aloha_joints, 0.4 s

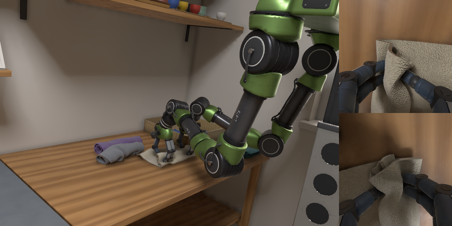R joints -20 10 102 -12 -82 -159, 529 -78 26, -14 0 -99, -99 5 14, 23, tips 0 -20 145, 12 20 146, -12 20 146. L joints -19 9 102 -12 -82 -160, 528 88 26, -14 0 -99, 99 5 -14, 16, tips 0 15 142, 12 -18 145, -12 -18 145. Torso joints 588. Base. Camera -292 1039 533, 63 -74 -23, -73 -67 13
[-0.326, 0.163, 1.789, -0.209, -1.428, -2.791, 0.12, 0.000, 0.015, 0.142, 0.012, -0.018, 0.145, -0.012, -0.018, 0.145, -0.346, 0.170, 1.778, -0.216, -1.428, -2.778, 0.18, 0.000, -0.020, 0.145, 0.012, 0.020, 0.146, -0.012, 0.020, 0.146, 0.588, 0.000, 0.000, 0.000]

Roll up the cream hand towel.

[-0.325, 0.171, 1.780, -0.199, -1.464, -2.796, 0.00, 0.000, 0.009, 0.141, 0.012, -0.011, 0.144, -0.012, -0.011, 0.144, -0.342, 0.179, 1.771, -0.199, -1.461, -2.783, 0.10, 0.000, -0.012, 0.142, 0.012, 0.013, 0.144, -0.012, 0.014, 0.145, 0.588, 0.000, 0.000, 0.000]
